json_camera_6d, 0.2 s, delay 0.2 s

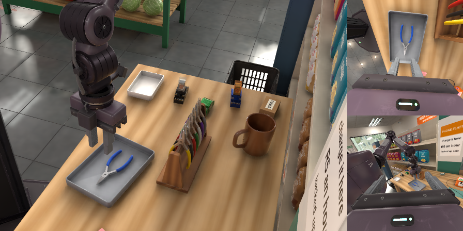R -507 -82 564, 87 -23 44, 46 70 -54, 110. L -160 63 854, -7 78 63, 86 36 -36, 31. Camera 729, 5 -76 -65
{"right": {"position": [-0.507, -0.082, 0.564], "rotation": [0.182, -0.675, -0.715, 0.462, 0.701, -0.544], "gripper": 0.110}, "left": {"position": [-0.160, 0.063, 0.854], "rotation": [0.507, -0.515, 0.692, 0.860, 0.363, -0.360], "gripper": 0.031}}

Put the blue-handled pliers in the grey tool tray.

{"right": {"position": [-0.507, -0.082, 0.563], "rotation": [0.183, -0.676, -0.714, 0.461, 0.700, -0.545], "gripper": 0.110}, "left": {"position": [-0.158, 0.044, 0.837], "rotation": [0.507, -0.515, 0.691, 0.859, 0.366, -0.357], "gripper": 0.100}}
